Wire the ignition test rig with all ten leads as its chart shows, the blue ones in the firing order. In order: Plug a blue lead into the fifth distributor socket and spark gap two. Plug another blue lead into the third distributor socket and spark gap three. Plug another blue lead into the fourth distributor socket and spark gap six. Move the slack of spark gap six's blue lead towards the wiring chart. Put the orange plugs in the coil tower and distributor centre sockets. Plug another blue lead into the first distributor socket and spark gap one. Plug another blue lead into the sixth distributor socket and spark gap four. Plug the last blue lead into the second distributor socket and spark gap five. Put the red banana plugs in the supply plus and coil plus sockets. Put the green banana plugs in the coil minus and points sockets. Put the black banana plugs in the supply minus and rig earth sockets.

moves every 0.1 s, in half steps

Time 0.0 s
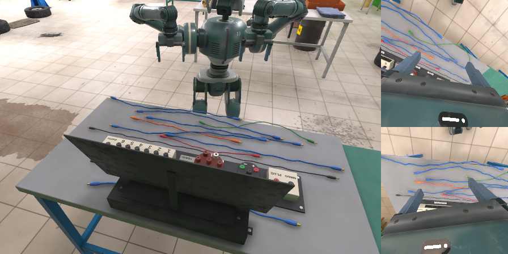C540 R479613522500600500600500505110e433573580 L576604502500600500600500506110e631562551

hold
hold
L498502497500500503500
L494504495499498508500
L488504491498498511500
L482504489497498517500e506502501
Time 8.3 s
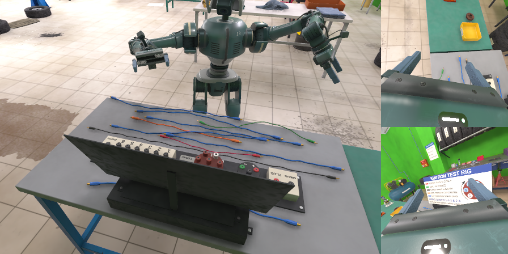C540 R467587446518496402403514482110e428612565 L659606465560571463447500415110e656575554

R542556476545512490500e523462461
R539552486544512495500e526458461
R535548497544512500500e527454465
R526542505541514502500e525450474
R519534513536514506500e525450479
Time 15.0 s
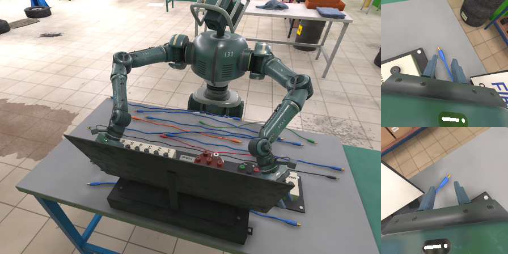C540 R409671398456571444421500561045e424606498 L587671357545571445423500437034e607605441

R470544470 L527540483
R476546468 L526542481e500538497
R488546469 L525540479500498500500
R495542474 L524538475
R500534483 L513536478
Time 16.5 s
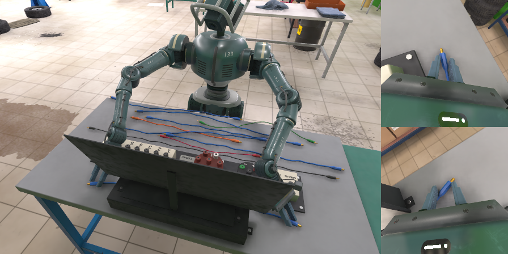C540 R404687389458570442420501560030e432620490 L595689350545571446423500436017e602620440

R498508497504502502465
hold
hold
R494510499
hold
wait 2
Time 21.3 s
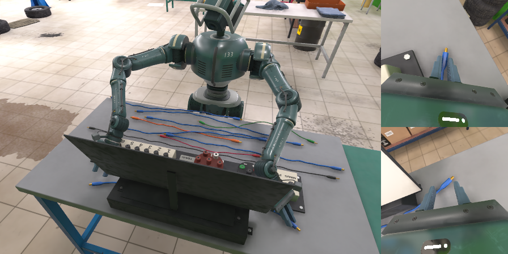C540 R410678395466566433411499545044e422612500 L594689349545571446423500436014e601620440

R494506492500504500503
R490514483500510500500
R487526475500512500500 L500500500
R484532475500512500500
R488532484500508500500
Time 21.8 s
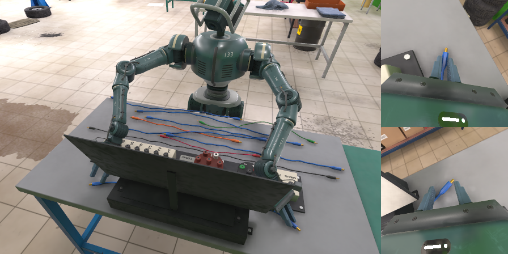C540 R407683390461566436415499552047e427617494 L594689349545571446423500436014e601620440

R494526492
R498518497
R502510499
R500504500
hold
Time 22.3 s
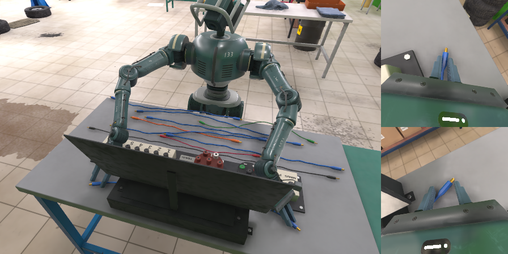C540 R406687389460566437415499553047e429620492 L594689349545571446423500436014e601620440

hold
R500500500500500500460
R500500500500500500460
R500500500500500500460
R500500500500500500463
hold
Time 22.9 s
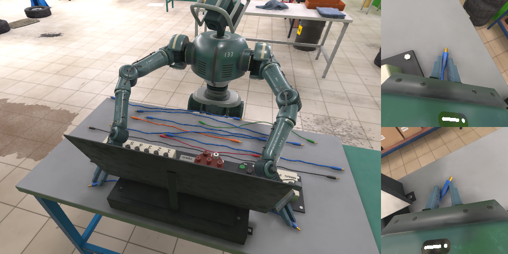C540 R406687389460566436415500553020e429620492 L594689349545571446423500436014e601620440

hold
L502500499
hold
hold
hold
R495502504500502500500 L504492499
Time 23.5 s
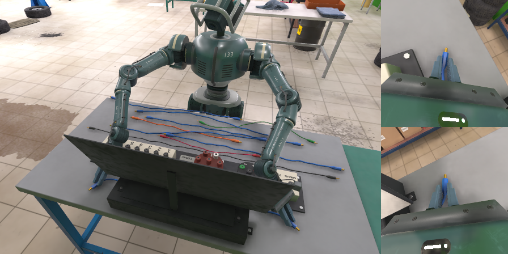C540 R406687389460566436415500553014e429620492 L594689349545571446423499436014e601620440

R490496507500504500500 L502482499
R481488514501508502500 L494468505
R470482520501514502500 L483460510
R461486524501520502500 L470456517
R458492524500526500500 L458456524
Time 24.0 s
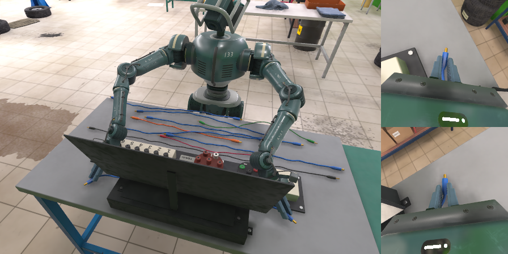C540 R400684393452566442423500564013e428618494 L588680352545571445423499436014e603615440

R461498521498532501500 L448456528
R469502518500534503500e519502481 L446458527
R475502516501536502500 L447460526e479468498
R478502514500536500500 L453466524e483472500
R478504514500536500500 L466474518
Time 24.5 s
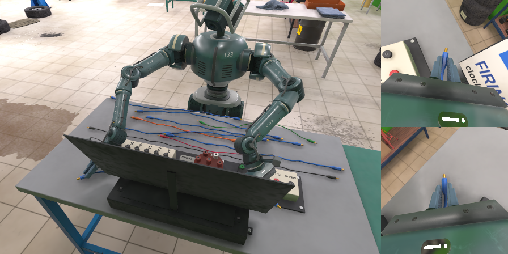C540 R392684398436566461448500585013e432619490 L574669359545571445423500436014e600607440

R479504515501536502500 L480486510
R484506512501530502500
R487510509500524500500
R492508506498514501500 L500500500
R497506502498506501500
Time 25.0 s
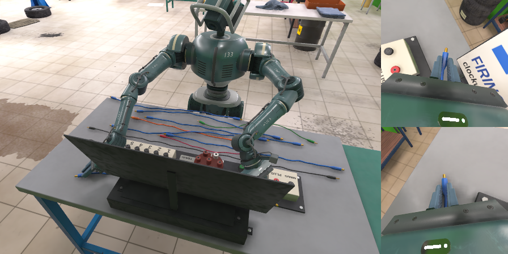C540 R389686401428566476468499595013e441625484 L573668360545571446423500436014e599606440

R497502500500502500500
R500502500
hold
hold
hold
R500502503
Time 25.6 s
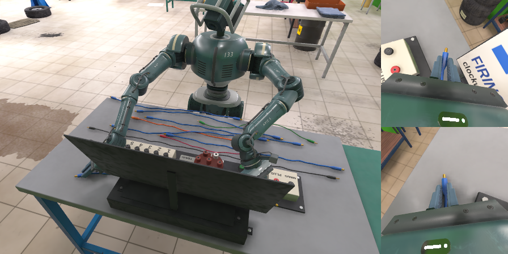C540 R388687401428566477468499595013e442626483 L572668360545571446423500436014e599606440

R501504504500500500510
R501502504500500500509
hold
hold
R499500498
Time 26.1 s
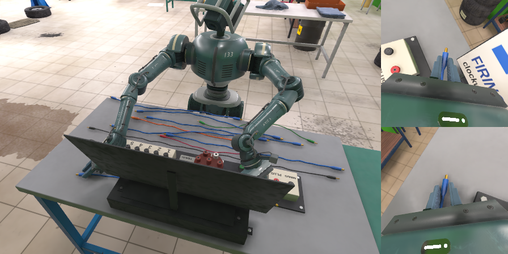C540 R389687402428566477468499595022e441626484 L572668360545571446423500436014e599606440

R492500496
R487500492
R488500494
R490500497
hold
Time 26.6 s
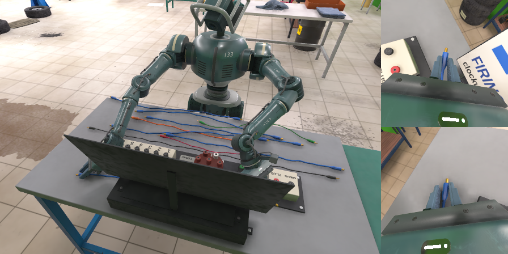C540 R386687401428566477468499595022e445628482 L573668360545571446423500436014e599606440

hold
hold
R500500500500500500478
hold
hold
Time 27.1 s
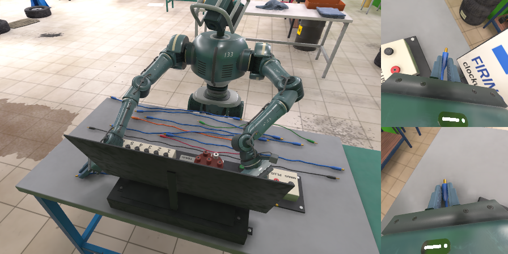C540 R386687401428566477468499595015e445628482 L573668360545571446423500436014e599606440

hold
hold
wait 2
R500494500 L498492501
R503482500 L496480501501500502500
R508462501502500496500 L494462505504500502500
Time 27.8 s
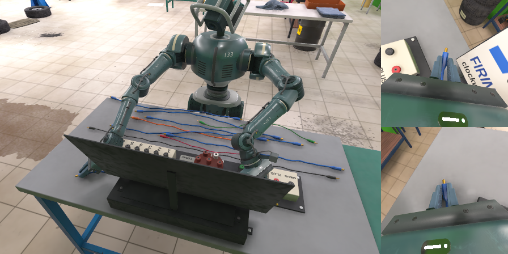C540 R386685401428566477468499595013e443627483 L572666360545571446423500436014e599605440

R514442505504500492500 L491444512506500505500
R520424510503500488500 L487426517512500509500
R523412515505500484500 L484412522514500512500
R527408517507502480500e476434518 L482408526515498514500e503450510
R530410518508504477500 L483412527518498514500
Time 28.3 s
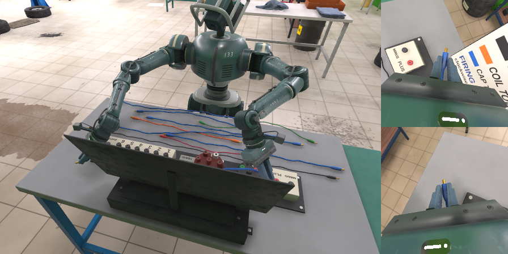C540 R392665403437575480469499595013e434611488 L568645365538580454424499435014e601594442

R534422520508508477500 L481426529518492514500
R535438521507514480500 L479444533517486513500
R538458522506520481500 L476466535515480514500
R539474523506526481500 L474482536513474515500
R541482525504530482500 L474494536513472515500
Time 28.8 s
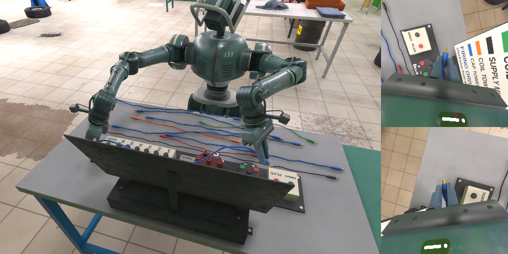C540 R402649409452587493483499599013e435602488 L562632374532591472434500425014e597589443

R545486524501532482500 L473500537513470515500
R543488525501532482500 L474502536511468515500
R545488524501532482500 L473500537509468516500
R545488524499532481500 L473500537509470518500
R545488524499530481500e493488508 L472500536509470518500
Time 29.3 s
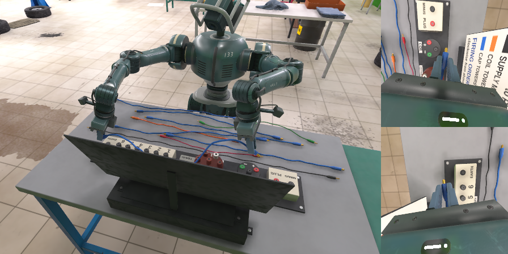C540 R414646416468595505513499599013e435600488 L555632384523597489459500409014e594589443

R542488524496530481500e487486512 L472500536507468517500
R544488522496532481500 L470500537506468518500e513496501
R545486521494532482500 L472500536504470519500
R545486521494532482500 L472498533504470519500
R545488521491532482500 L469498532504468519500
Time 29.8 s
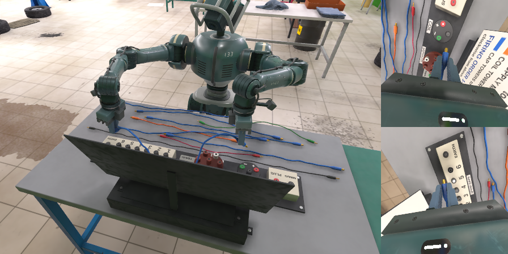C540 R427642422487599507542499591013e431598492 L547631394508600499488500401014e599590443

R544488520491532482500 L469498532503468520500
R543486518491530484500 L472498533500470520500
R546486519489530485500 L472498533500470520500
R543486518488532484500 L471498531497468520500
R543488518487532485500 L468496531497468520500e530496508
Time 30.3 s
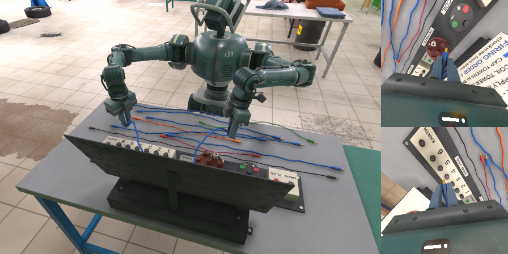C540 R439638427504600498566499575013e423598500 L539631403489599498518500402014e607591443

R543488518485532486500 L470496530497470520500
R542486516486532488500 L471496528494470519500
R542484516486532488500 L471498528493468518500
R543486515485530489500e480496534 L471496528493468518500
R541486515483530490500 L471496528491470519500
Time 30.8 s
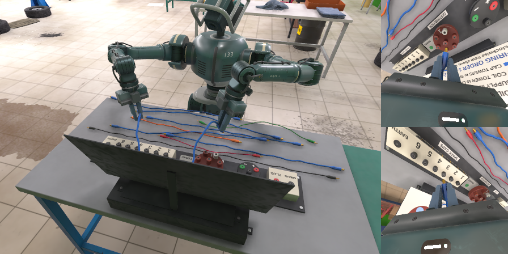C540 R451635432512597481586499552013e417599510 L530630411474596487546500411014e613590445

R538486514483532490500 L473496527490470517500
R538490512481530491500 L474500522489470515500
R535500504478526491500 L472508516487472517500
R530522490477520492500 L469524505486480518500e503502500
R525544479477514492500 L467538492483486520500
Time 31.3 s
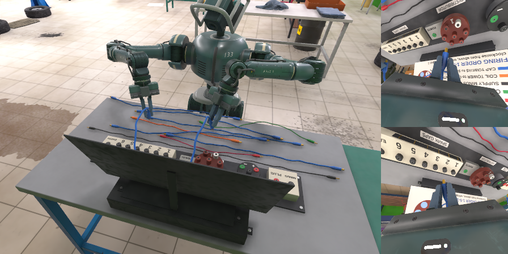C540 R460633434513592462595499530013e413600516 L523631416466589470566500425014e615590446

R520566466473508490500 L463552477479492523500
R515578457471504491500e490542510 L465562469479498523500
R514582455472500493500e497538500 L468566469483500520500
R510576460478498494500 L473562473485500516500
R507564472485498496500 L479554478490500510500
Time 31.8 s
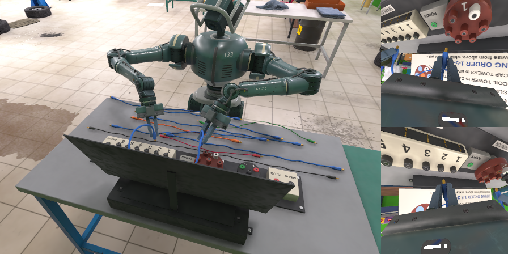C540 R465654422517578439597498525013e412611517 L513648409451573453570501428014e614601443

R504548482492500499500 L485544483494500505500
R503532488 L493530490497500502500
R501518492 L496516495
R500508497 L499506498
hold
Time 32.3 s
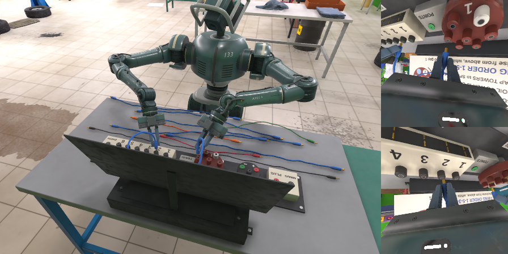C540 R466662419518575437597499525013e413615515 L511656407449571451570501428014e613606442

hold
hold
R499500498 L501504502
R498502497 L501510502
R496504495 L502514503
R495506494 L502516503e500502500
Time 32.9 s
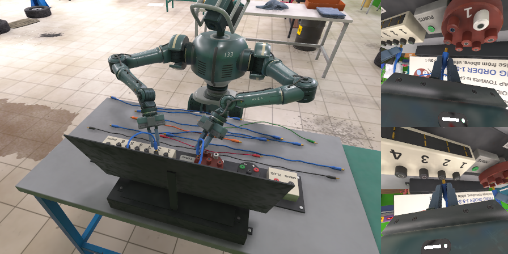C540 R465663419518575437597499525013e413615515 L511658407449571451570500428014e613607442

R496508495 L502516503
R499510498 L501514502
R500512500 L501516502
R500516500 L500516500
R500520500500500500500 L500514500
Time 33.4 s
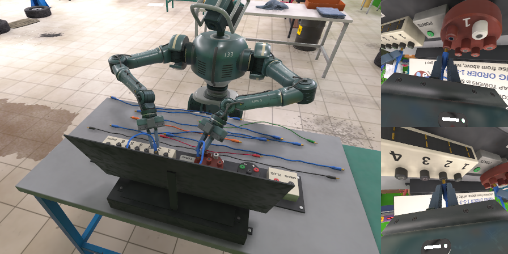C540 R465664418518575436597499525013e413616515 L512661408449570450570500428014e613609442

R499522498 L499518498
R500518497 L499518498
hold
hold
hold
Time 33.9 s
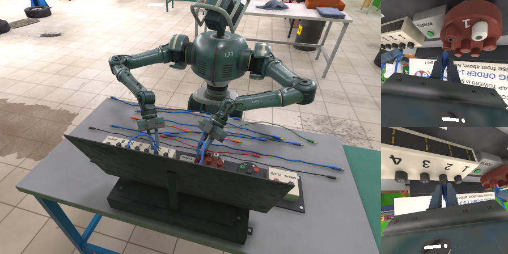C540 R465666418518574436597499525013e413617515 L512661408448569450570500428014e613609442

R499524498 L500528500
R500538500 L500542500
R498548501 L501548502
R498558504 L503556500
R498552504 L504558502
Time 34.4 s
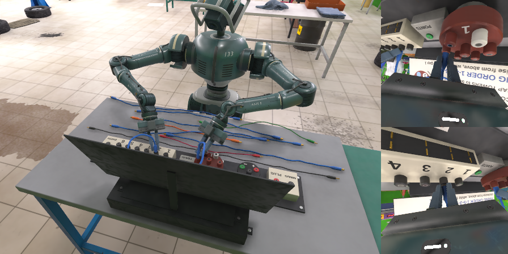C540 R465668418518571432597500526012e413619516 L512664408446567448569500428014e614613442

R496544505 L504544502
R497522502e502494493 L503524500
R498502501e503482490 L502502499
R498496501 L502498499
hold
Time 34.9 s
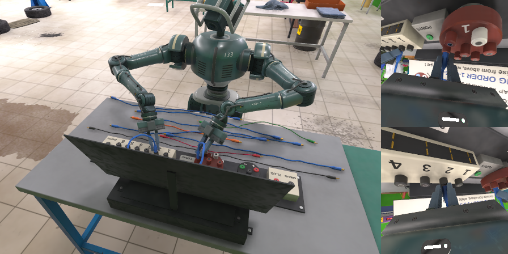C540 R465668418518575436597499526014e413617515 L512664408448570451569501428014e613611442

L501496502
hold
L501496502500498500510
R500500503
R501502504500502500510 L501500502
R501504504500500500508
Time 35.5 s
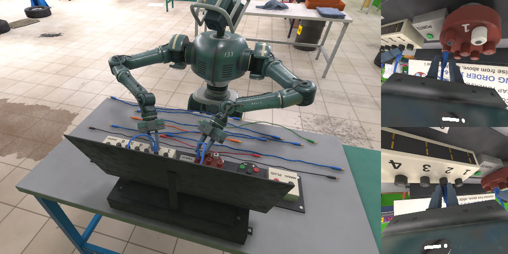C540 R465668418518575436597499525016e413617515 L512663408449570451570501429024e613611442

L500502500
R500502500
R500496500
R500472500
R499450498
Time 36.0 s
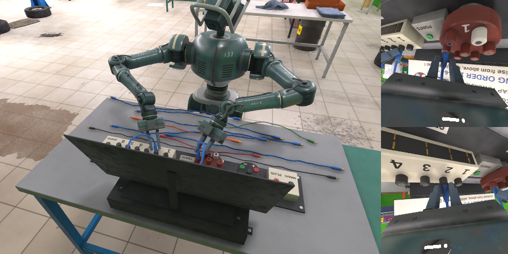C540 R465666419518575436597499526022e413616515 L512664408449570451570501429024e613611442

R499450498
R500464500
R500482500
R500496500
hold
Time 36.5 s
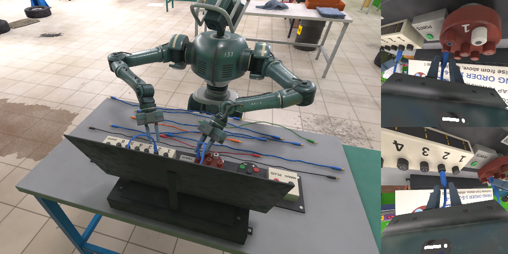C540 R465658419518575436597499526022e412613516 L512664408449570451570501429024e613611442

R502500499500500500478
hold
hold
hold
hold
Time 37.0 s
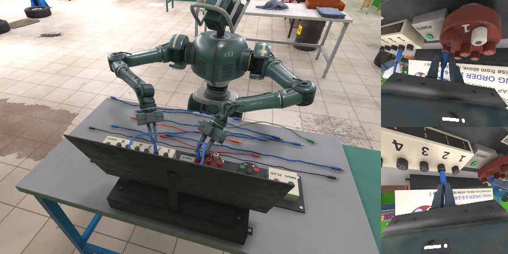C540 R465658419518575436597498526005e413613515 L512664408449570451570501429024e613611442

hold
R500514500
R500526500
R500536500
R500546500
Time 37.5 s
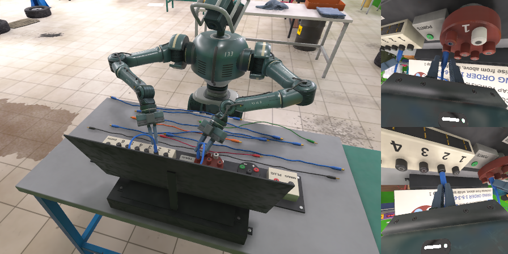C540 R465659418518573434597499526005e412615516 L512663409449570450570501429024e613611442

R500548500
R500552500
R500554500
R500556500
hold
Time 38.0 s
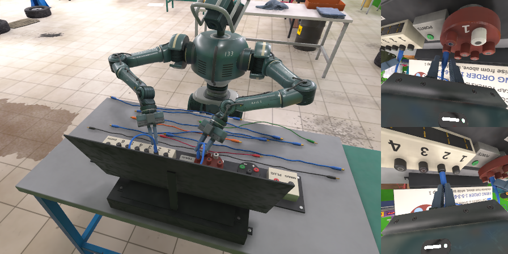C540 R465659418518571432597500526005e412616516 L512663409449570450570501429024e613611442

R500554500
R501532502
R500512503
R501508502e505488489
hold
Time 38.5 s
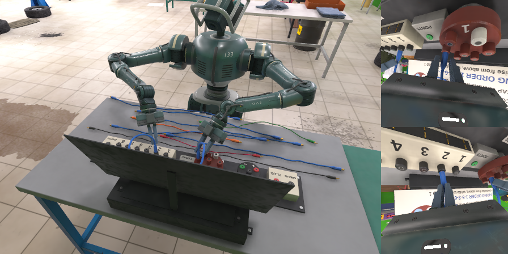C540 R465658418518574435597499526005e412614516 L512664408449570451570501429024e613611442

hold
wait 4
L500504497
hold
hold
hold
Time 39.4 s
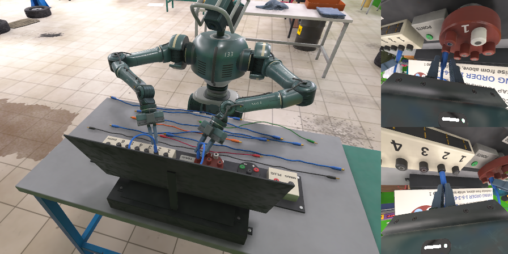C540 R465658418518574435597499526005e413614516 L512664408449570451570501429024e613611442

R500524503
R500534503
R500544503
R501554504
R502560503
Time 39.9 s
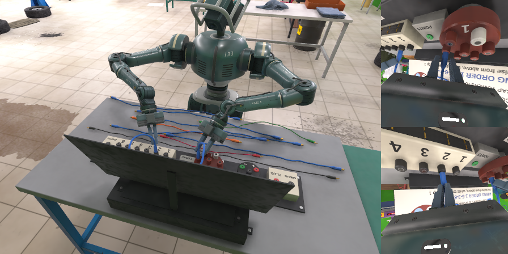C540 R465659418518572433597499526005e412615517 L512663409449570450570501429024e613611442

R501564502
R500564500
R500568500
R500570500
R500572497
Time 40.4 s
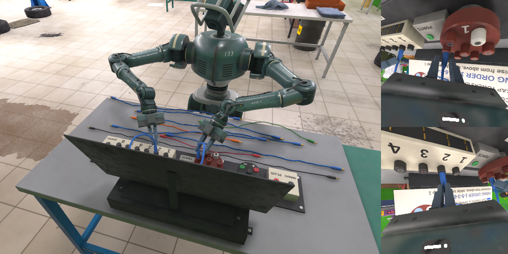C540 R465660419518570431597500526005e412616517 L512663409449570450570500429024e613611442

hold
R502566499
R500542500
R500516503 L497504492
R501510502
R501514502
